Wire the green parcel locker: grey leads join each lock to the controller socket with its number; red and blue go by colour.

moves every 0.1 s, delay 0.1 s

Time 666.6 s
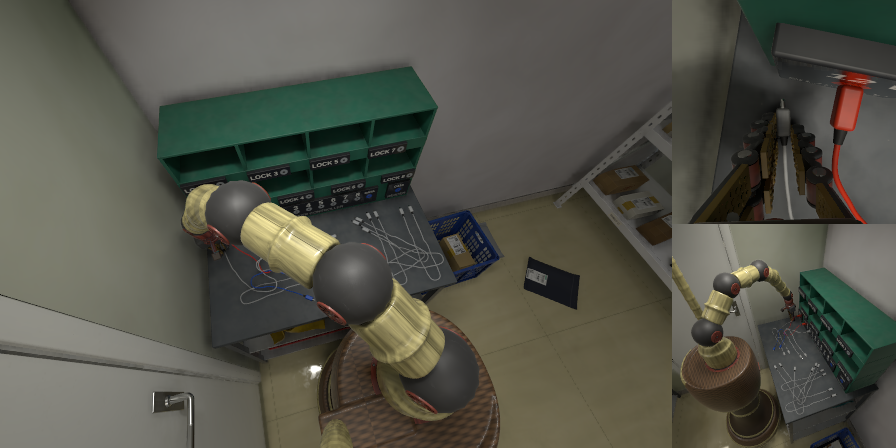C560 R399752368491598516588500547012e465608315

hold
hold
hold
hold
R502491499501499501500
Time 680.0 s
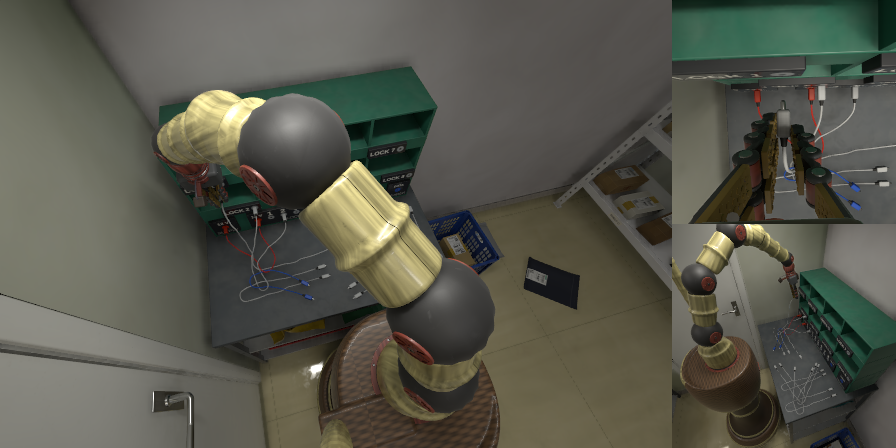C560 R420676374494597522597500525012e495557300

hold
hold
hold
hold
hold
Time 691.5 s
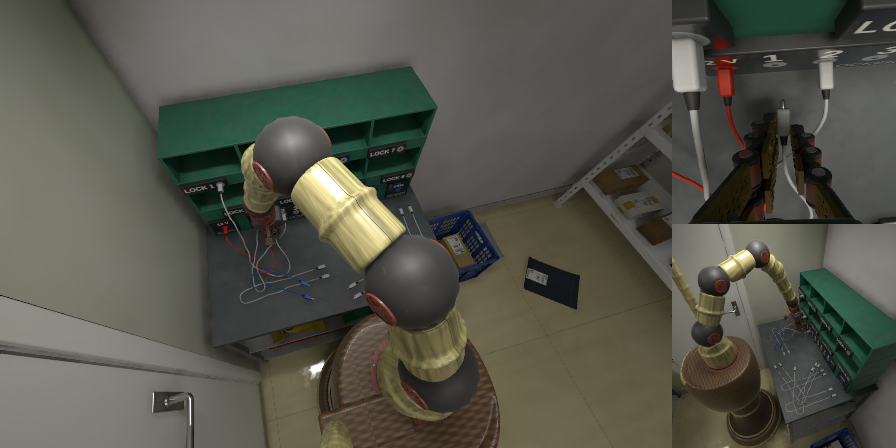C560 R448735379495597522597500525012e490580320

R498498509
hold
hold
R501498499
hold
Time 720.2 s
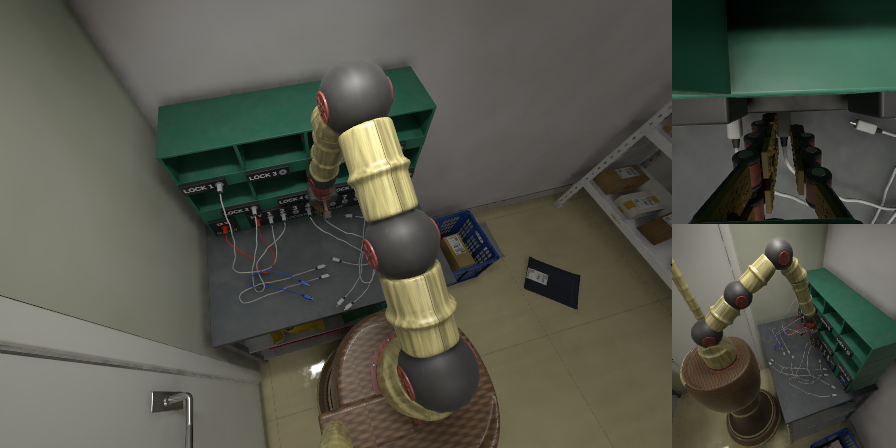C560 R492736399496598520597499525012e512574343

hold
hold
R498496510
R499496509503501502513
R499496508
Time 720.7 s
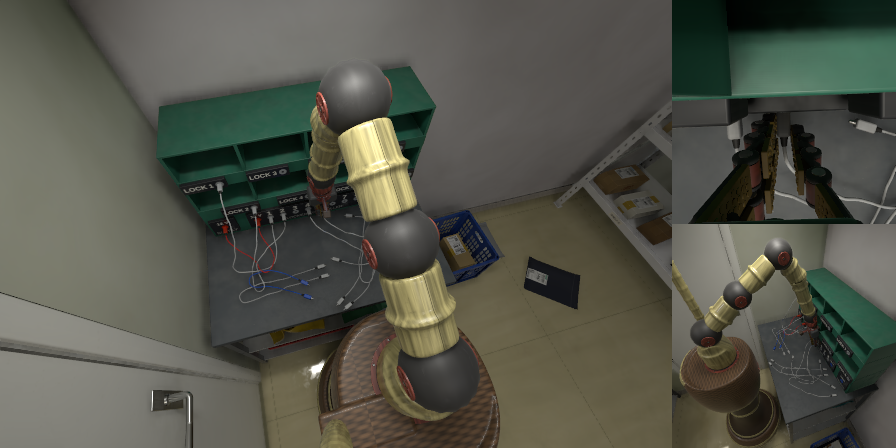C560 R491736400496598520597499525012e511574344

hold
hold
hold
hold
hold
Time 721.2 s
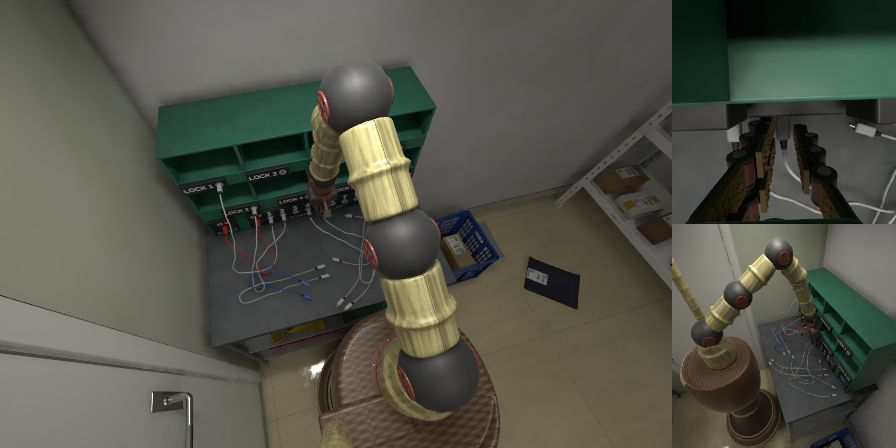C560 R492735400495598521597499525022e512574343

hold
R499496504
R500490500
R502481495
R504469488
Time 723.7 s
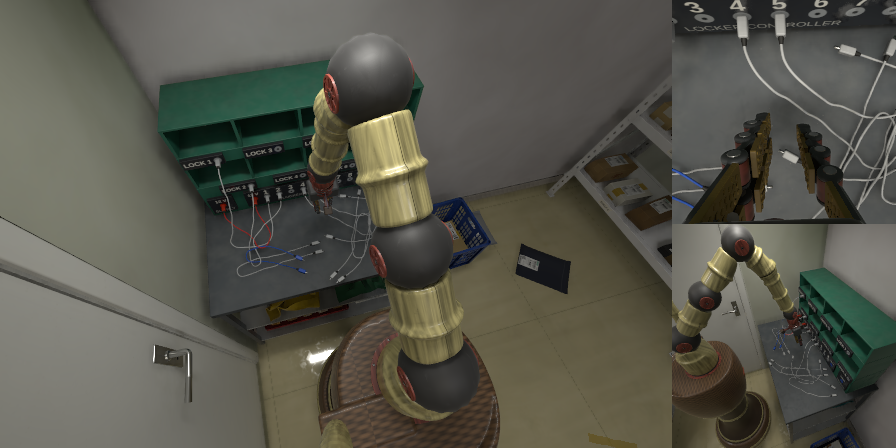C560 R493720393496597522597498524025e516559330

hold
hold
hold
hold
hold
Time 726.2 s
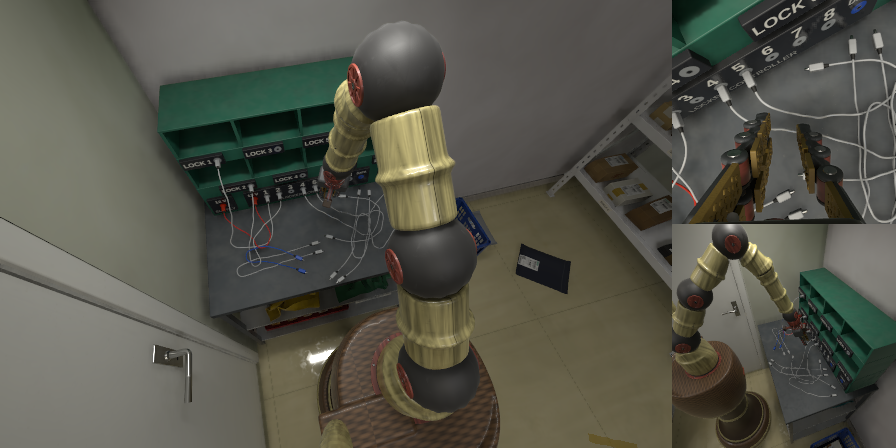C560 R499711402490593536597518482025e523555328

R494485510503500507500
R494485508501498507500
R495485505499498507500
R497486502498497507500
R498487499497497506500
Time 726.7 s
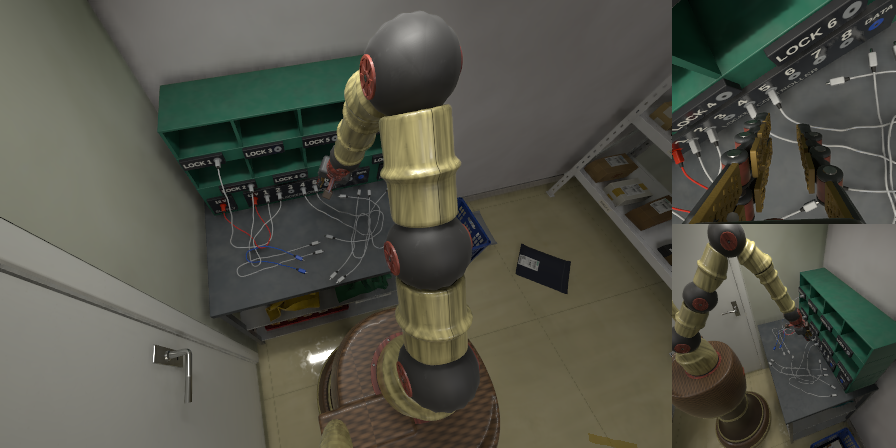C560 R496703408479589540593531481025e526552327

R500489497497496504500
R501489496497495502500
R503490495497494501500
R507491494496494500500
R511493492495495498500
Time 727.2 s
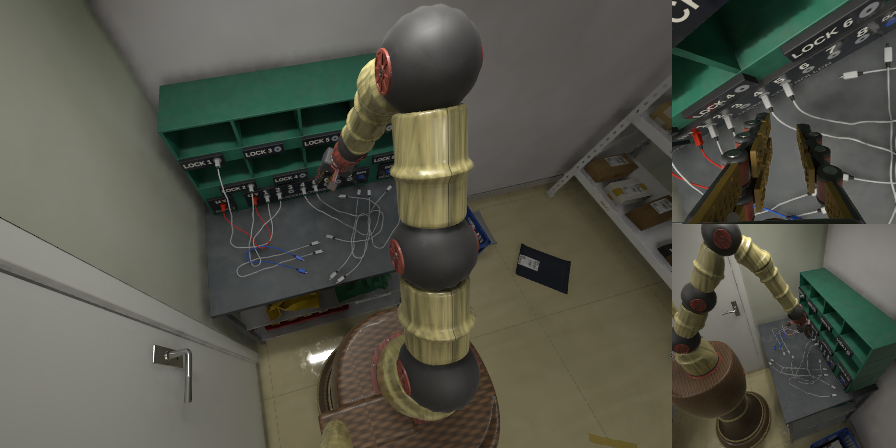C560 R496697407470590533593535488025e531549325

R514493492495495497500
R516494491495496496500
R519494492495497495500
R522495493495497494500
R524495494495498493500
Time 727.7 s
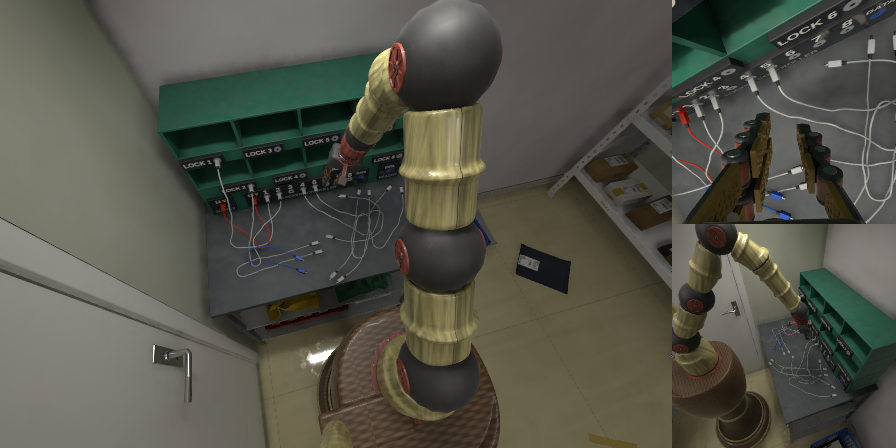C560 R502695403473593524595530491025e533548323

R525495494496498492500
R525495495497499492500
R525495496497500492500
R525495497497500492500
R523494498498500492500
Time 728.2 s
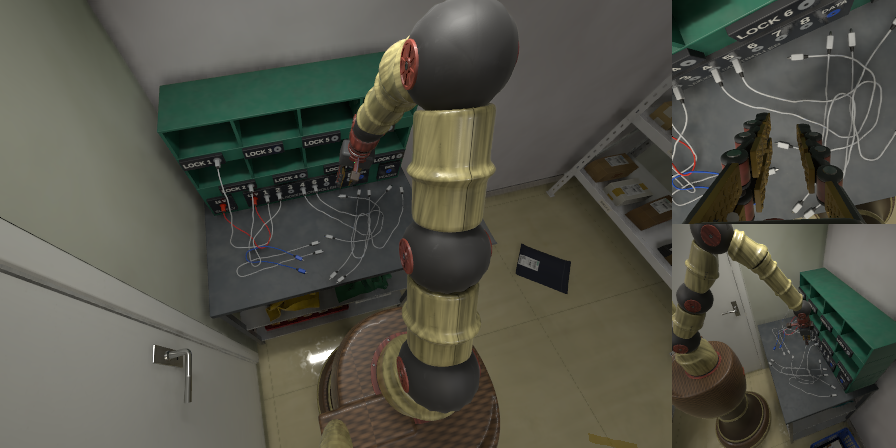C560 R514693401485597517598517492025e536546322

R522494499499500493500
R520494500499501493500
R518495500499501494500
R515495500500500495500
R512496499500500496500
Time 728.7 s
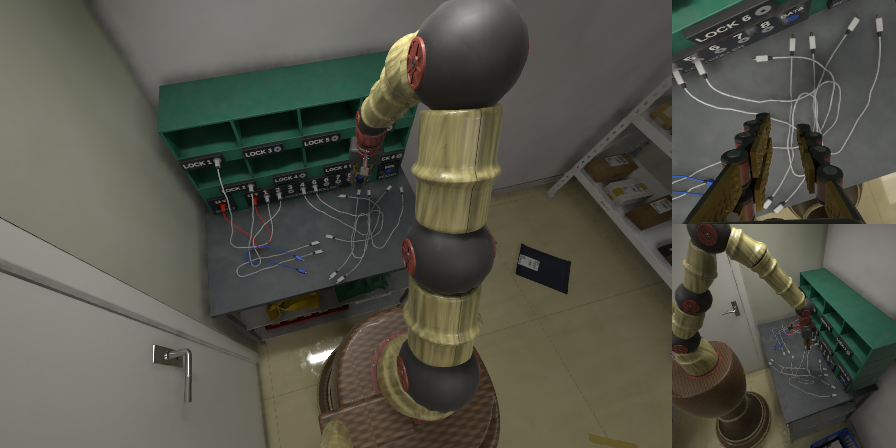C560 R525691401497599514600504491025e537545321

R509496499500501497500
R505497499500501498500
R503498500500500499500
hold
hold
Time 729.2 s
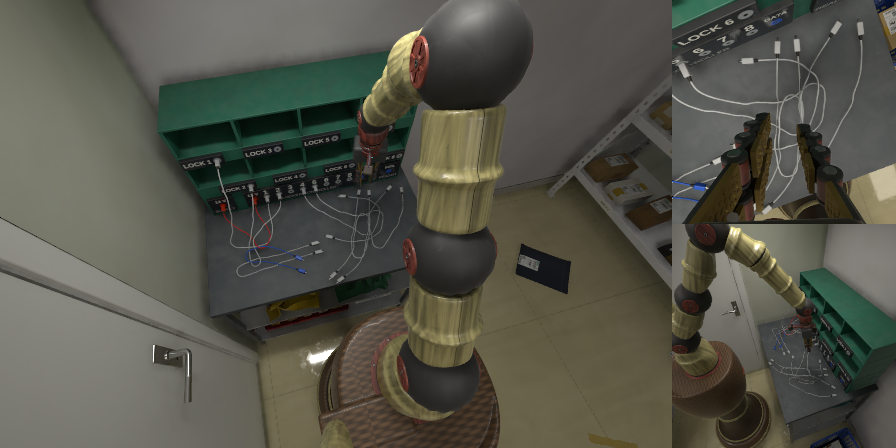C560 R528690401501599514600500490025e537545320

hold
R500499498
R500503498e499508504
R500510499e499515504
R501518499e499523505
R501523499e499526506
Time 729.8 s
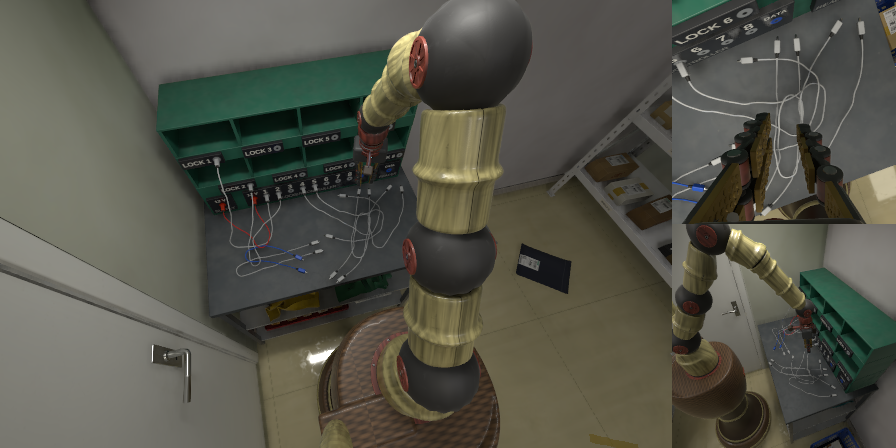C560 R528690401501599514600500491025e537545321

R501526499e499527507
R501524499e499526506
R501520499e499525504
R500518499e499524503
R500518499e499524503
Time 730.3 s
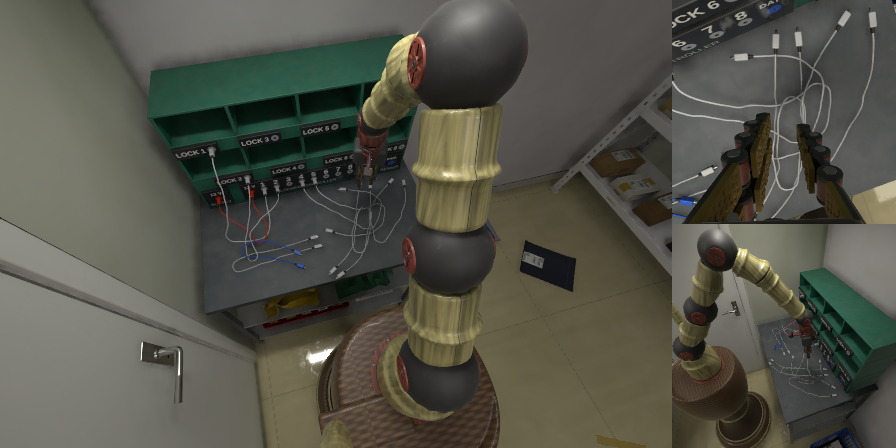C560 R528692401501599514600500490025e537546321

R500520499e499525504
R501521499e499525504
R501521499e499525505
R501519499e499524504
R501517499e499523503
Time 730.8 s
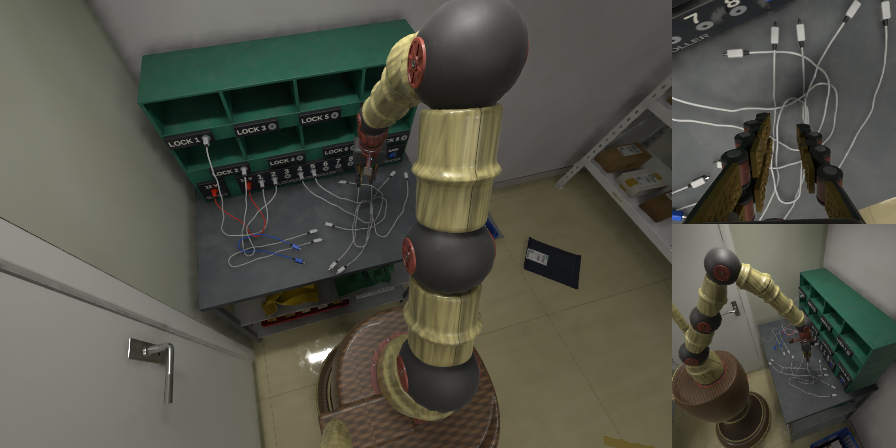C560 R528692401501599514600500490025e537546321

R501513499e500521500
R501507499e499515500
R500501499
hold
hold
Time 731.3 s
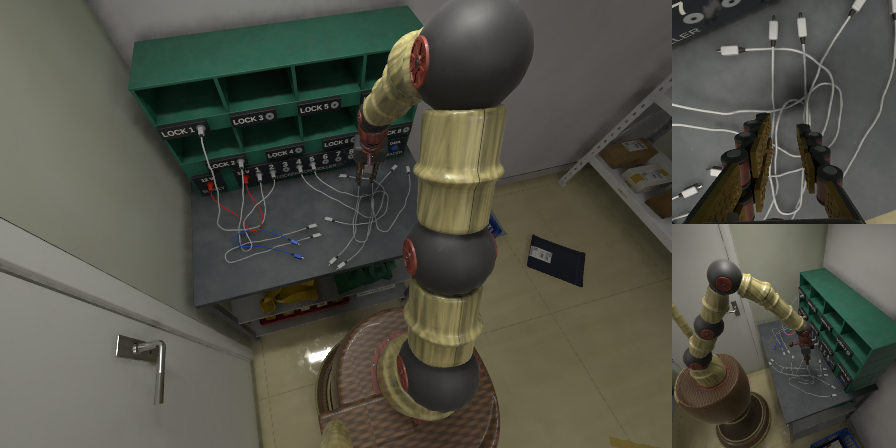C560 R528689401501599514600500490025e537545320

R501500499
hold
R501500503
R501501510
R500504522501501500500
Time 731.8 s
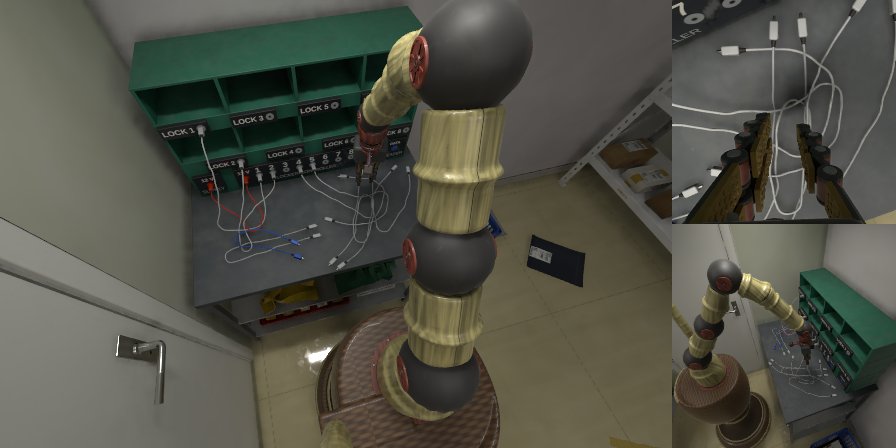C560 R528690402501599514600500491025e537545321

R500506535502502500500
R500509545503503500500
R500510550503503500500
R500513543503503500500
R500516532503503499500
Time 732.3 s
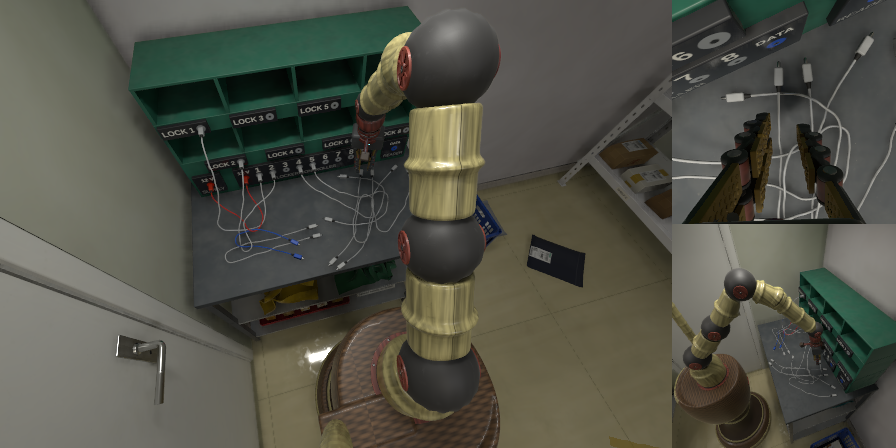C560 R528694420502599516599500487025e537555332

R501516518503502499500
R500515507503501500500
R500509500
hold
hold
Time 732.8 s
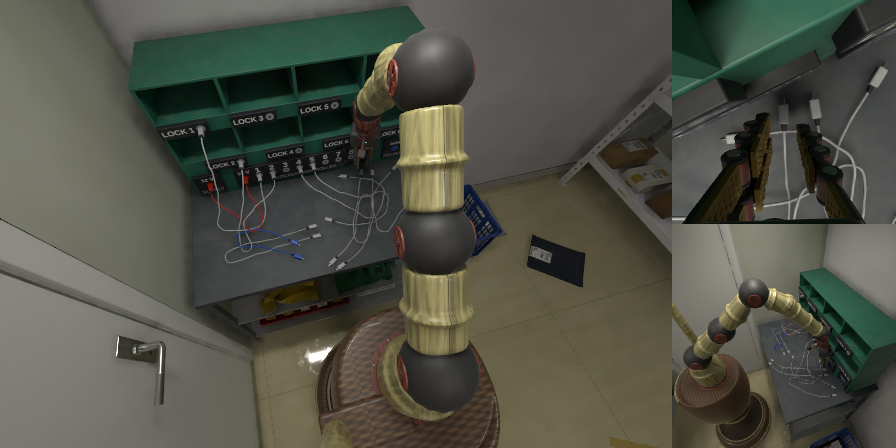C560 R528702429503598519599500484025e536563340

hold
hold
hold
R500506500501500500497
R500513501503500499500
R501522501504501499500
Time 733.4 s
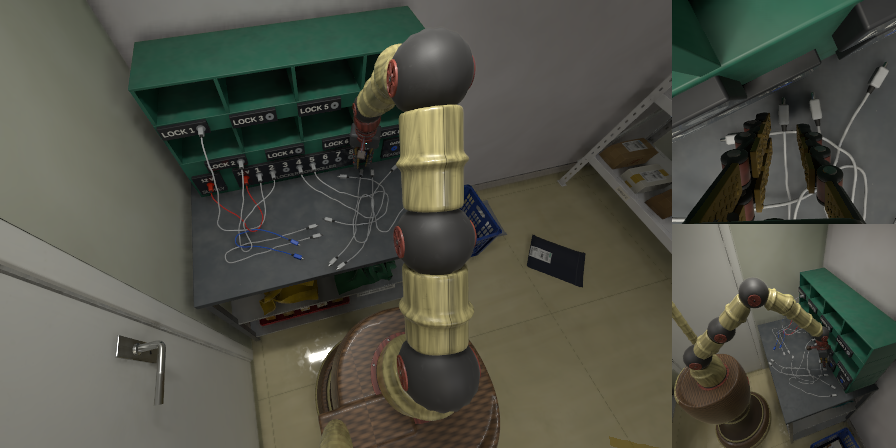C560 R528703430503598520599500484025e536563340

R500524502505501499500
R501522501
R501516502502500500500
R502512502
R501512500
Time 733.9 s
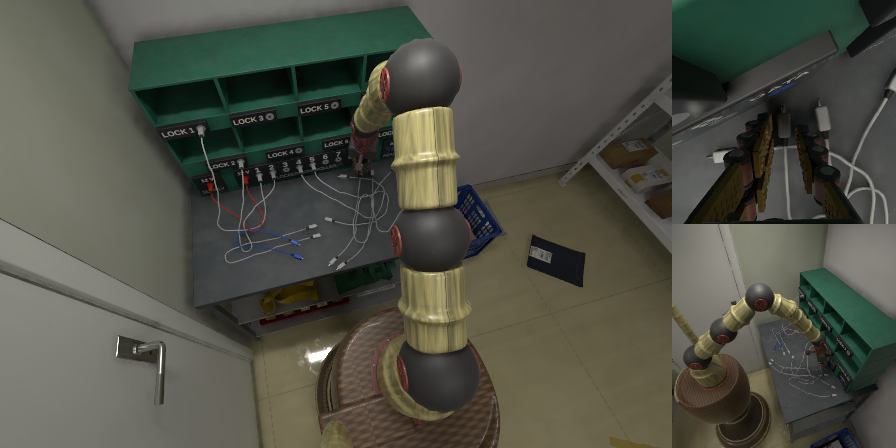C560 R528715431504597525598500483022e534570345

R500509496
R499504493500500500478
R500502493
R500502495
hold
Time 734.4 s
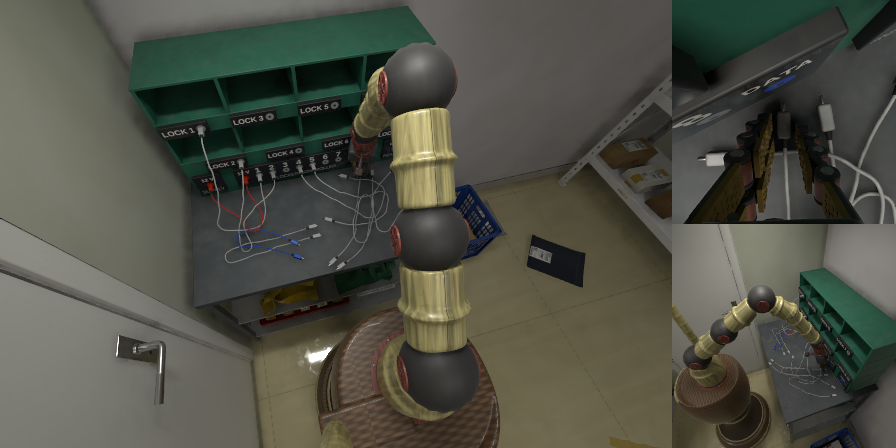C560 R528718431504597526598500483022e534570346

hold
hold
hold
hold
hold
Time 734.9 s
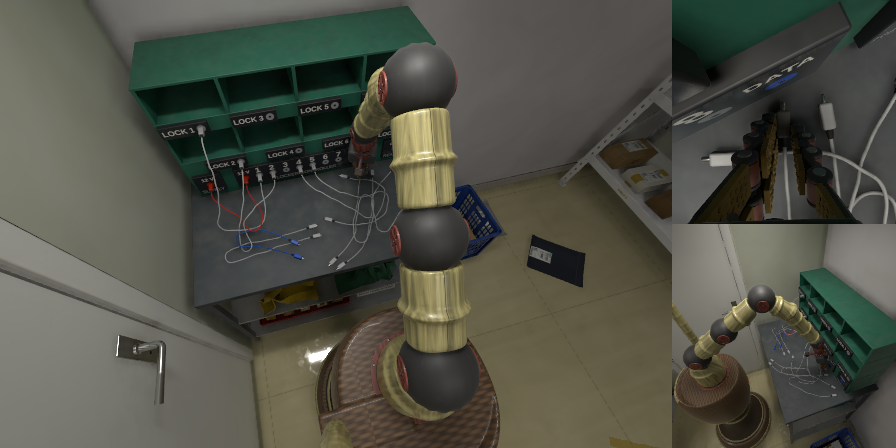C560 R528718430504597526598501483013e534570346

hold
R502500497
R502494495
R502484492500499500500
R500471489500494500500
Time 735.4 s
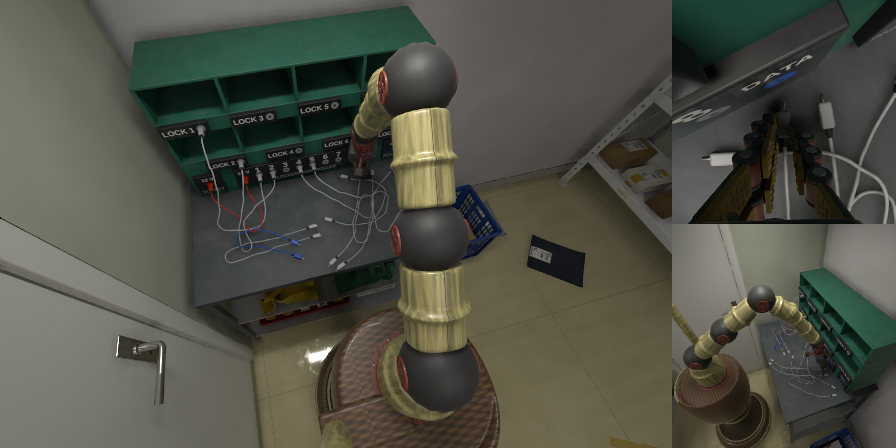C560 R528718430504597525598500483012e534570345

R496464486500489500500
R481471482500486500500
R465482480500485500500
R451490478499483500500
R445491479499482500500
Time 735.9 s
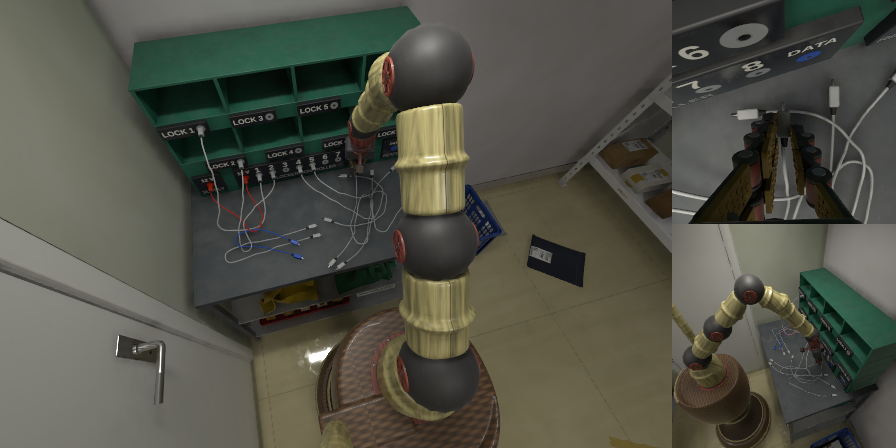C560 R518705422499596527600500504012e530558335

R451493485499484500500
R463494494500488501500
R478496505500493501500
R490497512
R497498510
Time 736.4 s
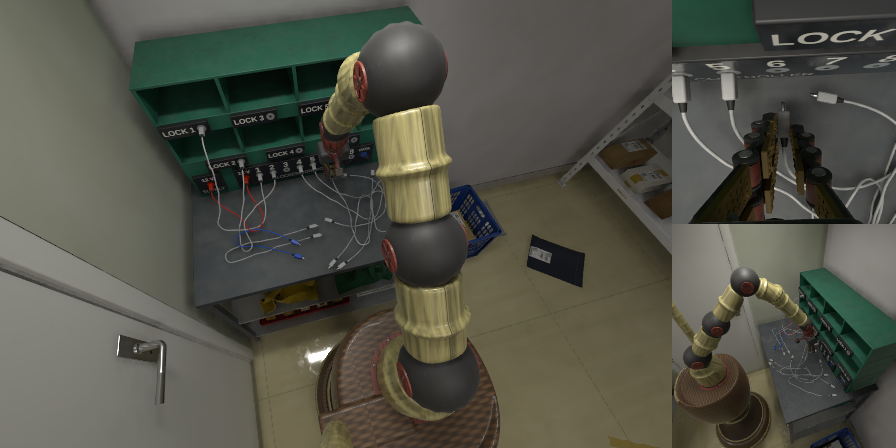C560 R500702418494597525597499525012e524557333

R500498504
hold
hold
hold
R501499500
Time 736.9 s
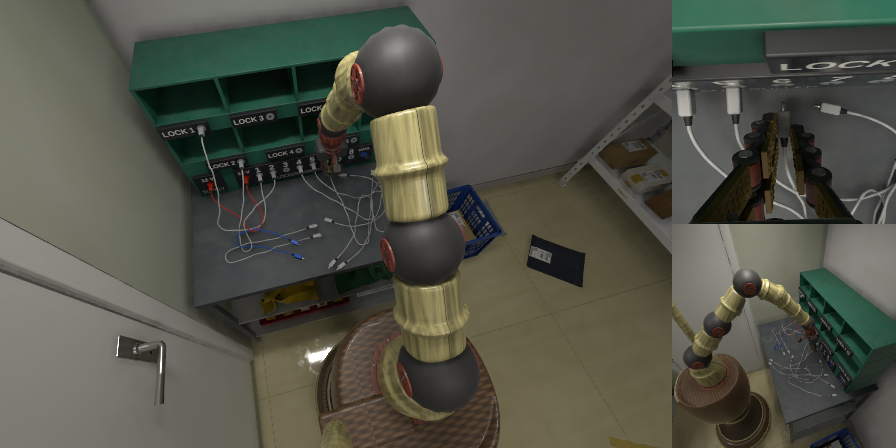C560 R498702420494597525597500525012e523559334

R501499502
R500498504501500501500
R500498505502501501500
R500498506502501501500
R500499506502500501500
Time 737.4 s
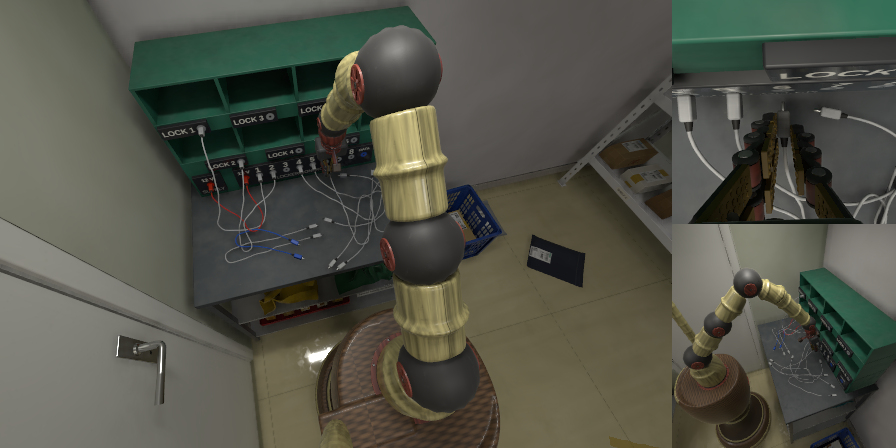C560 R498702422493596526597500525012e523559334

R500498505
R500499504
R500498505
R499498506
R499498508
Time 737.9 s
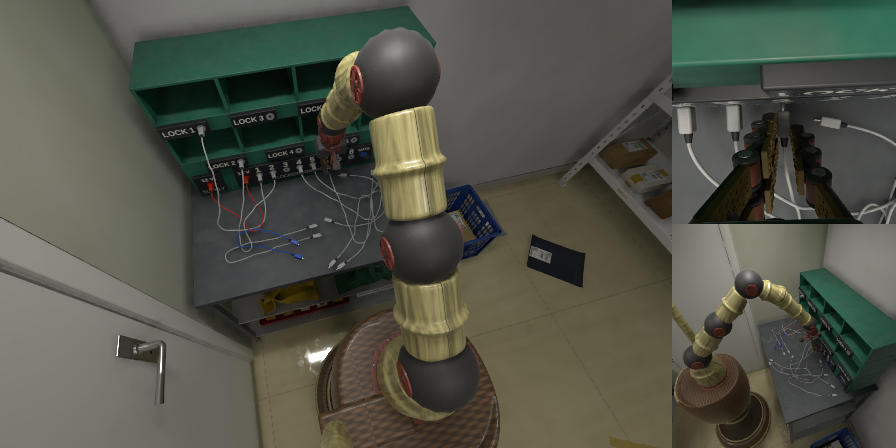C560 R498702425493596527597500525012e523560335

R498498510
R498497512
R497497515
R501499501500500500500
R503501495501500500500
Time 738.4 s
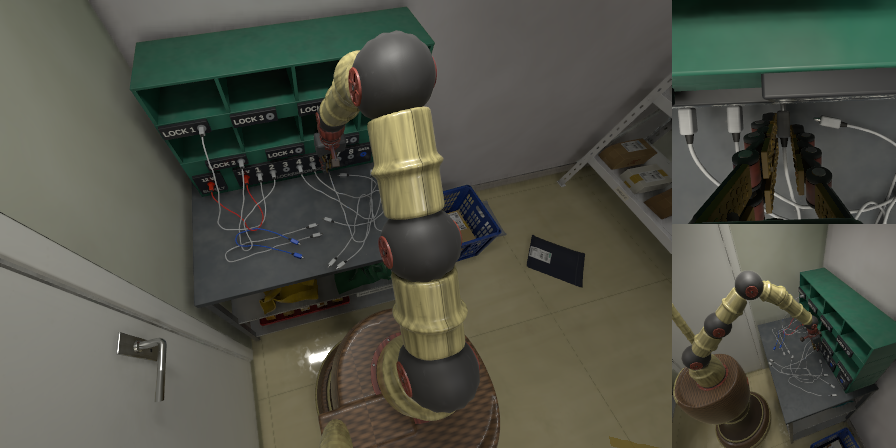C560 R497702428493596526597500525012e522562339

hold
hold
hold
hold
R503500493500501500500
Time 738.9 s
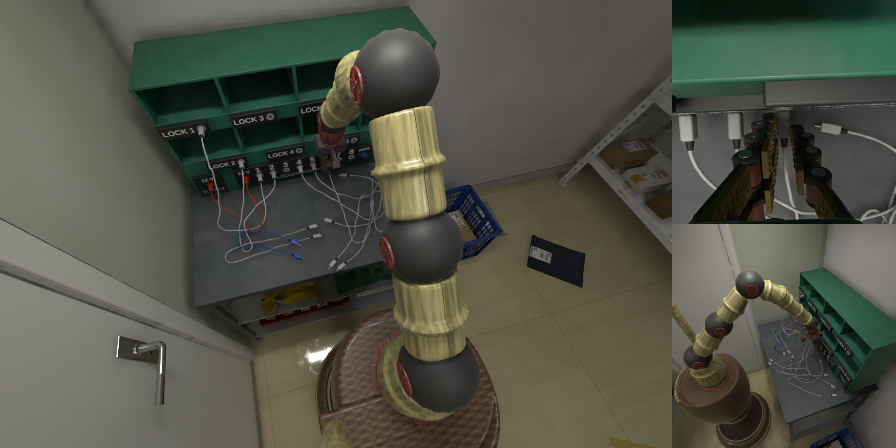C560 R497702426492596528597500525012e524560335

R504500491
hold
hold
hold
hold
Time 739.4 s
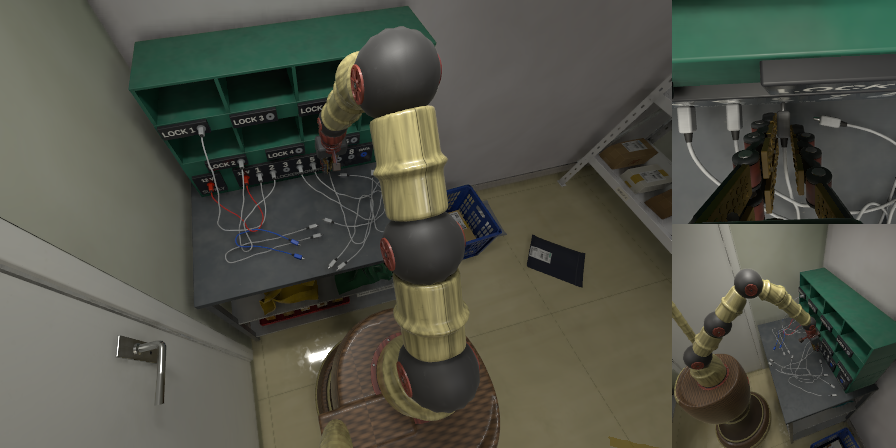C560 R498702424493596528597500524012e524560335

hold
hold
R501497496497499499500
R502496493495498499500
R502497495496499499500
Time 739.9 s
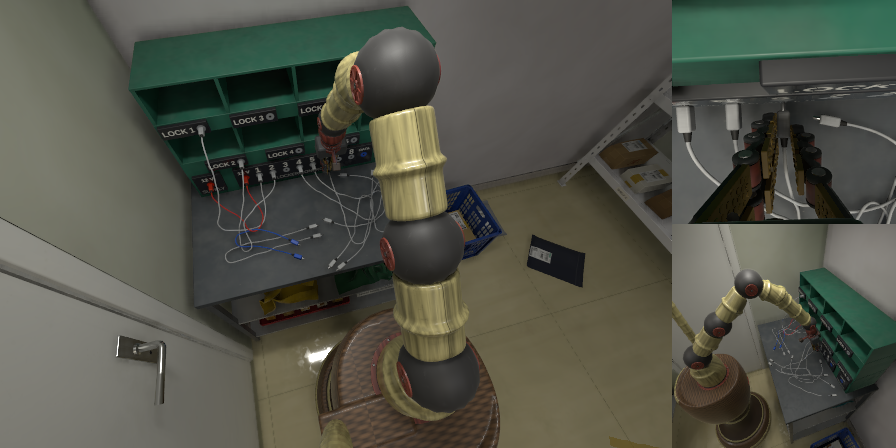C560 R498702423493596527597500525012e523560335

hold
hold
hold
R500499500
R500501502499500500500
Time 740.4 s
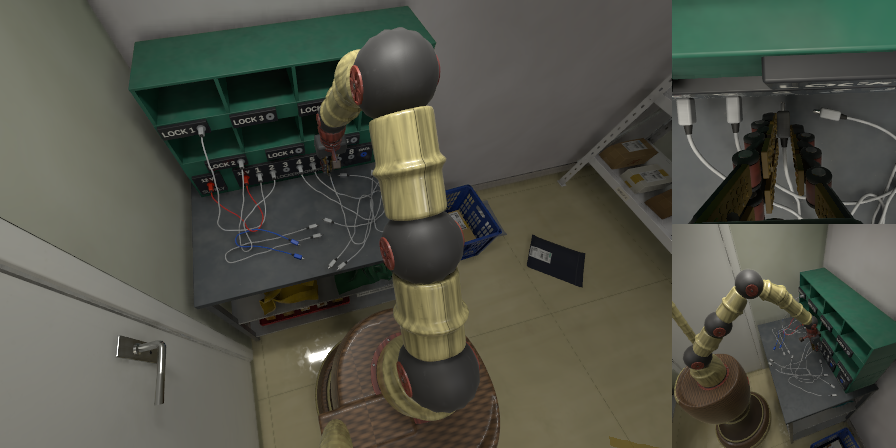C560 R498702422494597523597500525012e523560335

hold
hold
hold
hold
hold
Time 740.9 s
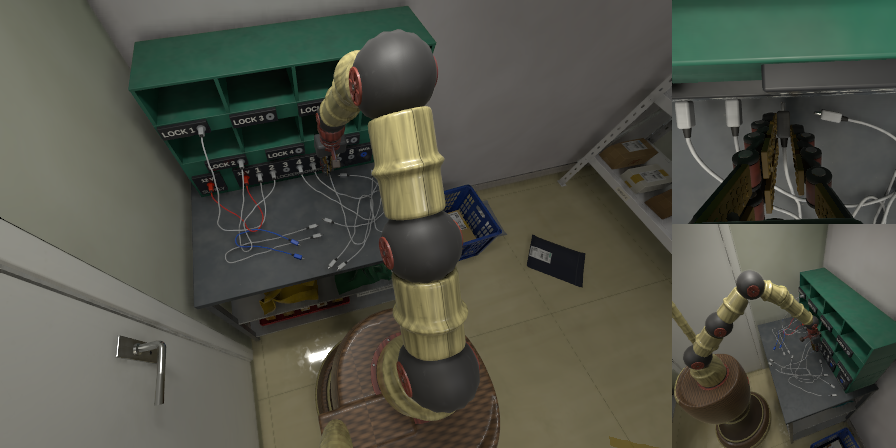C560 R498703423494597522597500525012e523561336

hold
R501498501
R500498502
R500498503
R500498502
R500498502
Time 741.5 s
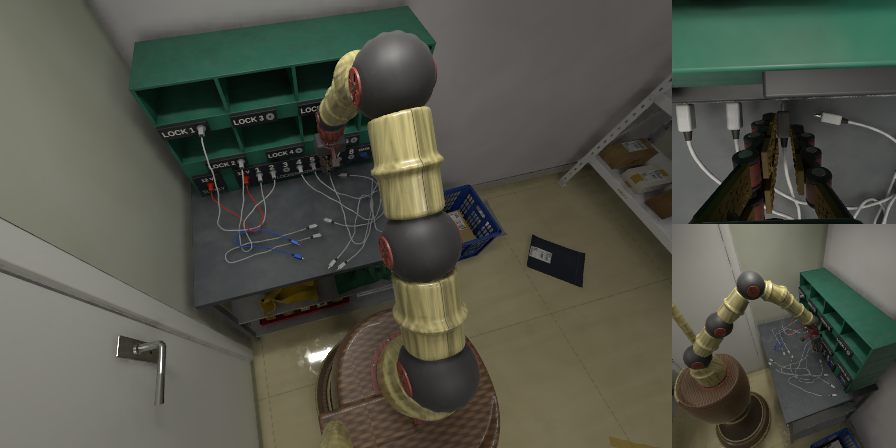C560 R497703424494597522597500525012e523562336

R500498502
hold
R500499503
hold
R500498502
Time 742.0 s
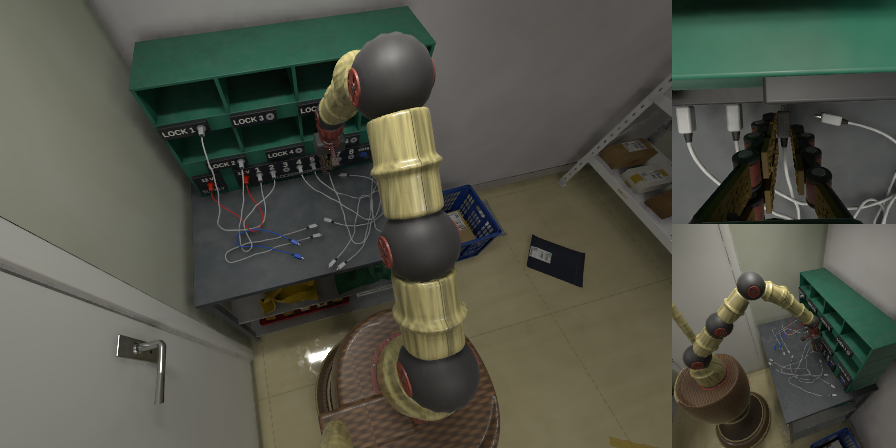C560 R497703425494598521597500525012e523562337

hold
R500497503
R501497503
hold
hold
R501498503
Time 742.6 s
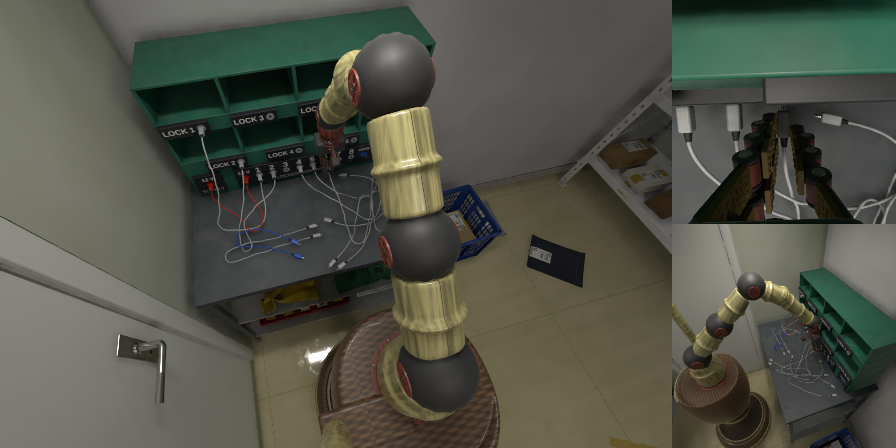C560 R497703425494598521597500526012e523562338

hold
R500499502
R499498502
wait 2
R499496502
R498496502
R499495502
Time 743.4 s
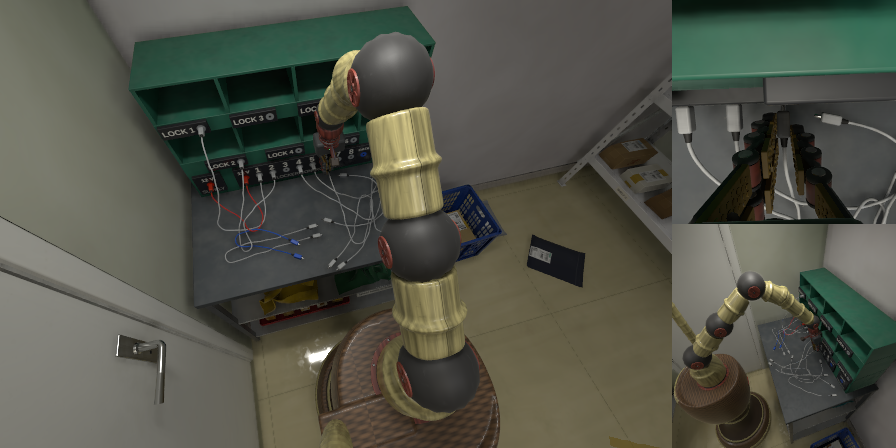C560 R497703425495598521597500525012e522562337

R500495503502500501500
R501494503
hold
R503495503
hold
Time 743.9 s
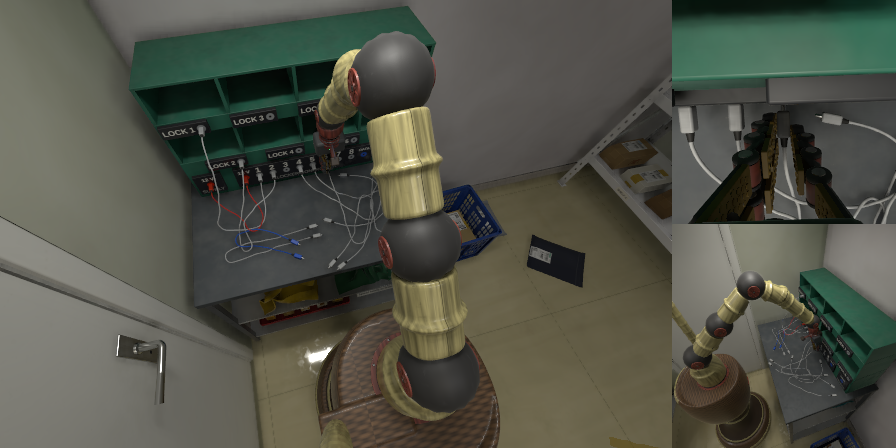C560 R497702425494598521597500525012e523562337

R503498503
R501499501
R500499502
R499499502500501501500
R499499503500500502500
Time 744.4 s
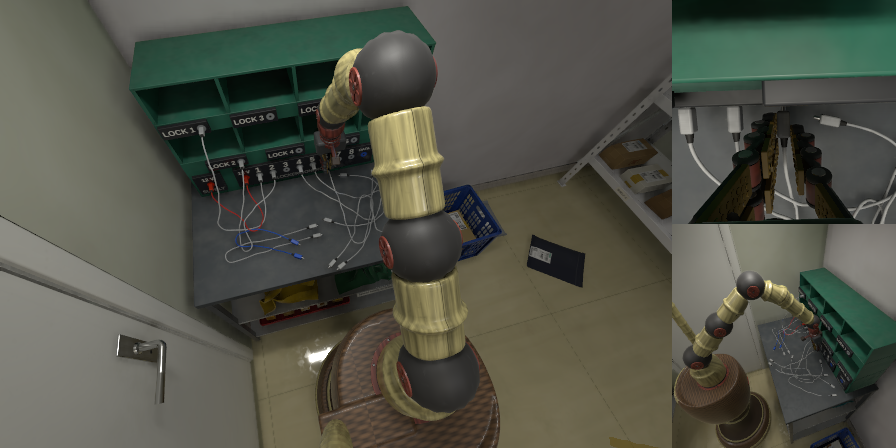C560 R497702425494597522597500525012e523562337

hold
R500498504
R500498503500500500500
R500498503
R499498504500500500500
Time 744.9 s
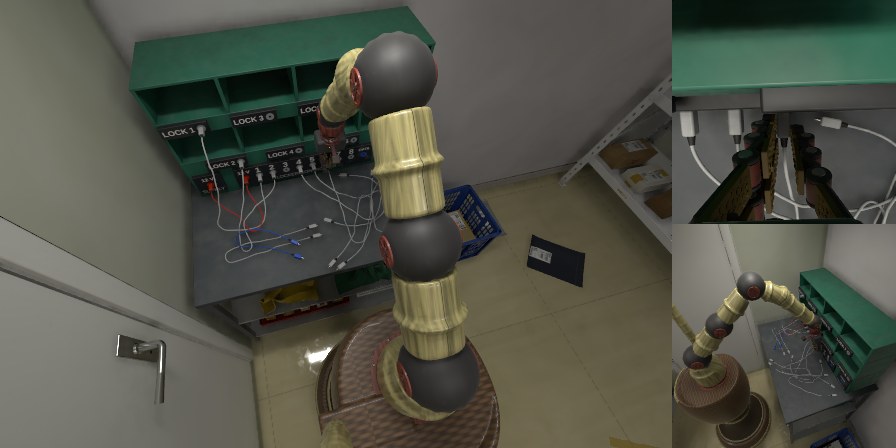C560 R497701426493598521597502525012e523562338

R499498505
R499498505500500500500
R499498505
R499498506500500500500
R499497506
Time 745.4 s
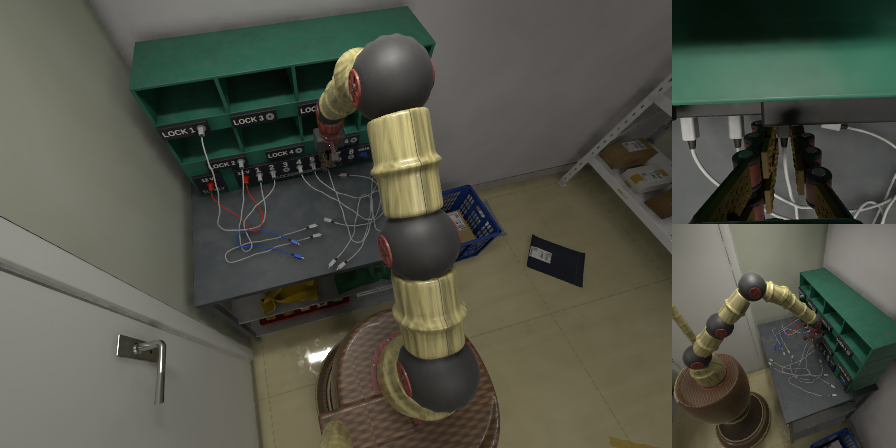C560 R497701427494598519597501525012e523563339

R499497507500501500500
R499497508
R499497508501500500500
R499497509501500500500
R499497509501500500500
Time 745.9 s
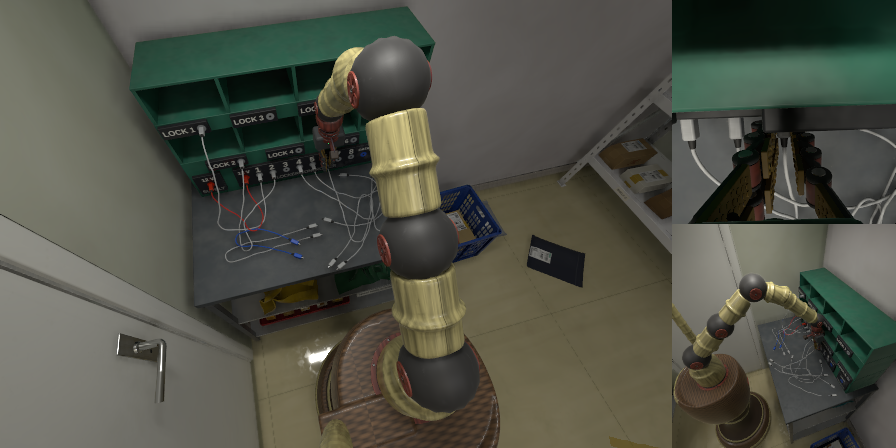C560 R497701428495599516597501525012e522565341

R499497508501500500500
R501499500500500500500
hold
hold
hold
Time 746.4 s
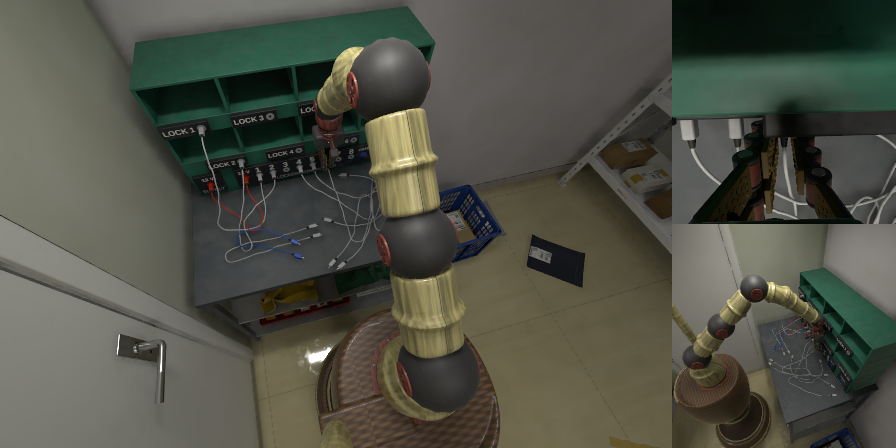C560 R497701428495599515597501526012e522565340

hold
R501499500
R502499498
R502499496
hold
hold
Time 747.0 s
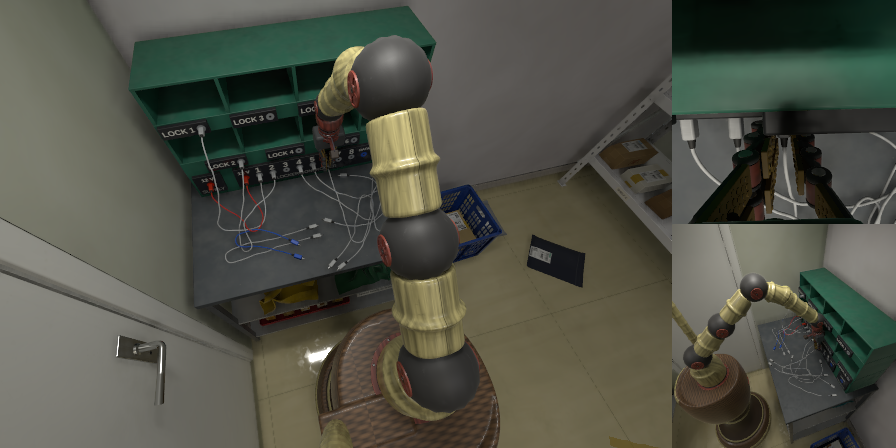C560 R497701427495599516597501526012e523564338

R501498498500500500500
hold
hold
hold
R501497498500500500513
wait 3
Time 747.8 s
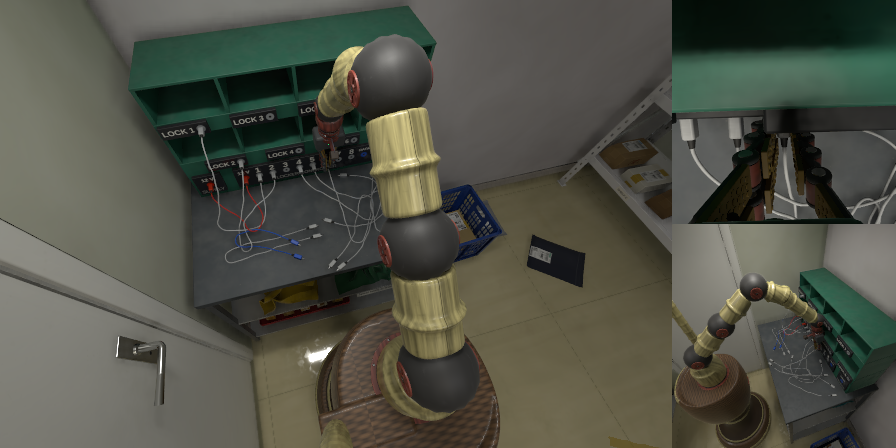C560 R497701426495598517597500526012e523564338

hold
R501498499
R501499500
hold
hold
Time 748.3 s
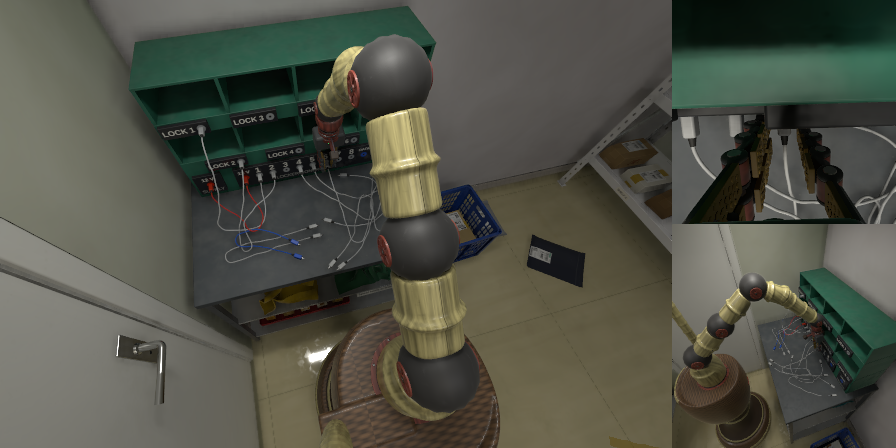C560 R497701426495599516597501526025e523564338

R503493494499500500500
R505488488
R507484487499498500500
R509484488500495500500
R511487494501487498500
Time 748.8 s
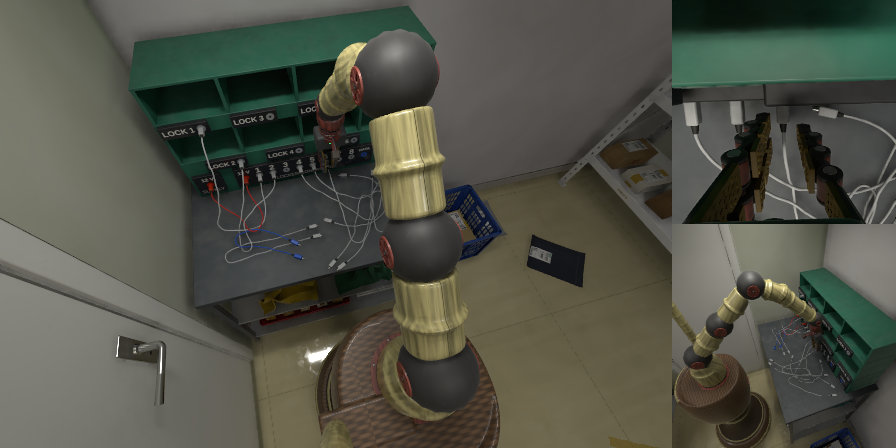C560 R499697423495599515596501527025e525559334

R512492498502478497500
R514497502502471496500
R516499504503466496500
R517499505504464497500
R517499505505464497500
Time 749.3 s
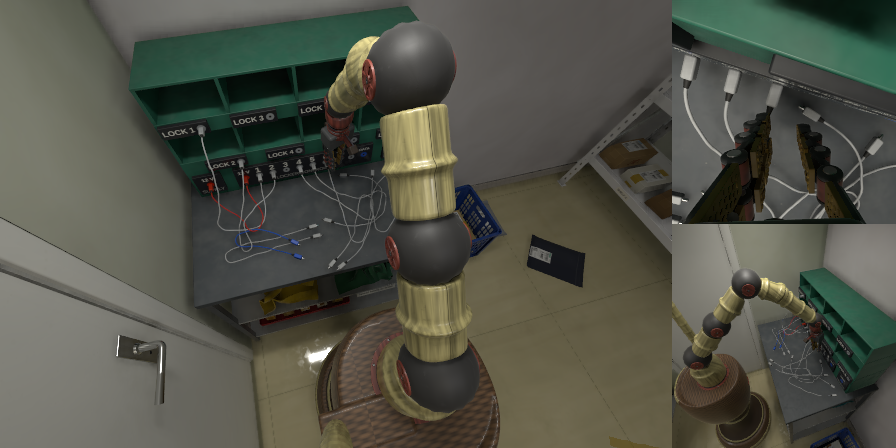C560 R504694423494598517578494562025e528558334

R518499505506464498500
R517500505506464498500
R516500506506465499500
R513501505505466500500
R511504503504473500500
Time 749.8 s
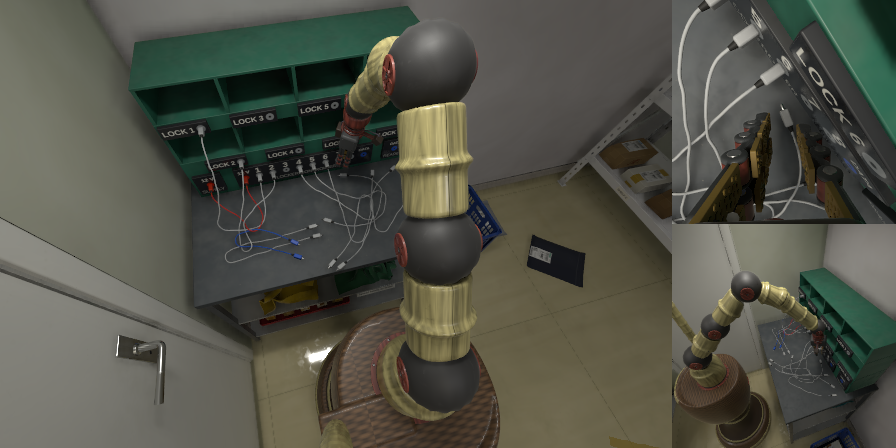C560 R512695426486597520526484595025e534558335

R509507502504481500500
R506510501502490500500
R504513500
R502510499
R501504499501500500500
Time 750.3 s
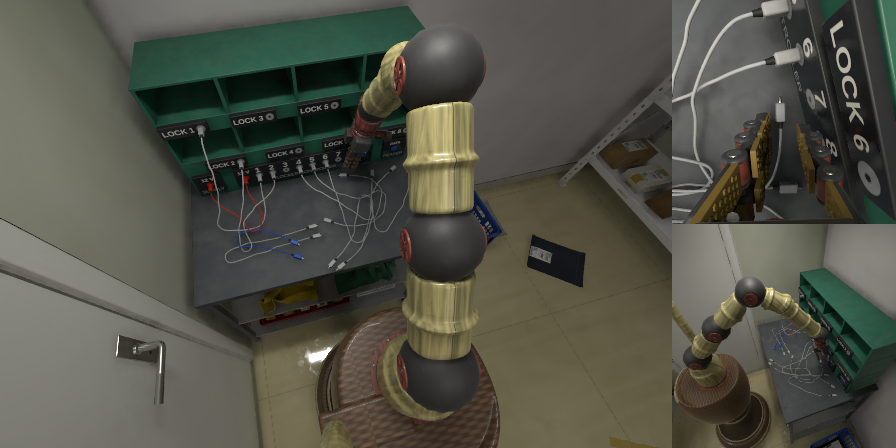C560 R516700427481596519497480598025e537561338

hold
R500498498
hold
R500505500
R501512501500501500500
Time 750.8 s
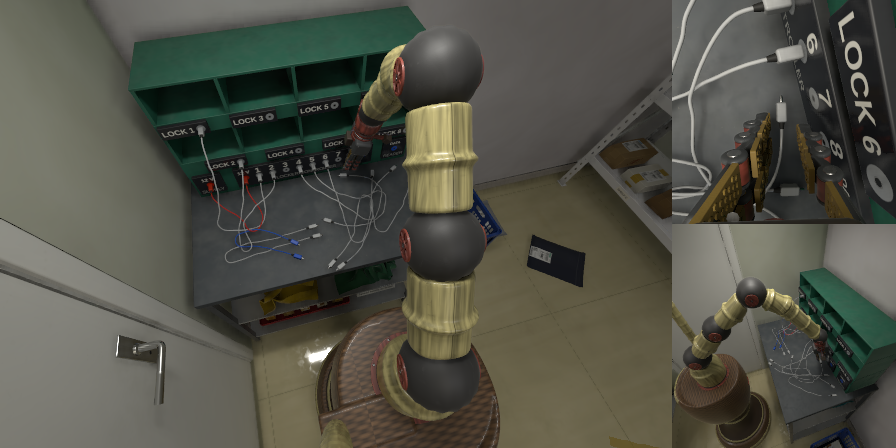C560 R516701427481596520497479598025e537561339

R501521501
R501526501501502501500
R500525501
R499520501
R498514502
